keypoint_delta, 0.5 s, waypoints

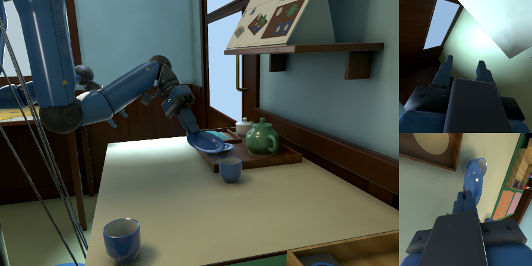R -25 205 850, 44 77 -47, 53 -64 -55, 4. L -336 244 1240, 42 83 36, -63 55 -55, 50. Base. Camera 1088, -1 24 97, 100 3 0

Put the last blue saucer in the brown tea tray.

R560531576497509518495517523 L500500500500500500500500500 B500500500
